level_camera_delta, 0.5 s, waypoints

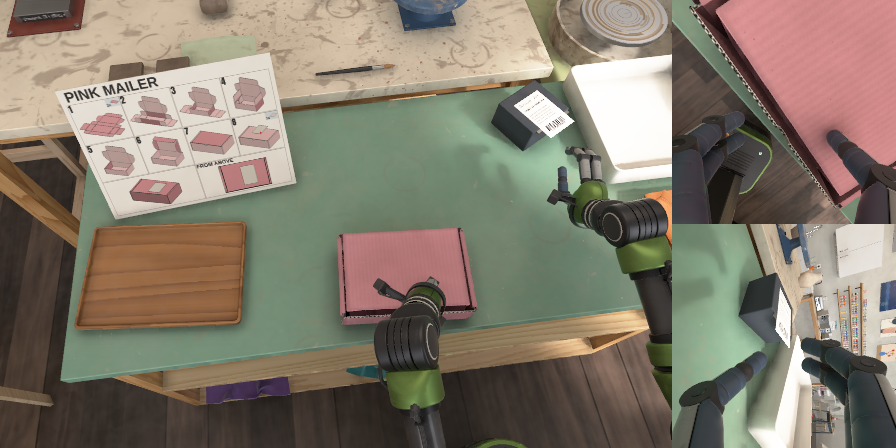R 462 855 550, -1 25 97, 17 -95 25, 34, tips 0 -26 145, 12 25 146, -12 25 147. L 113 889 243, -3 98 19, 58 -14 80, 84, tips 0 53 145, 12 -48 146, -12 -48 146. Base. Camera 1828, -3 90 44, 100 3 0

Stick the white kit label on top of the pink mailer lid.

R561504545492436480501t500500500i500500500m500500500 L474451492497500500498t500497500i500499500m500499500 B500500500
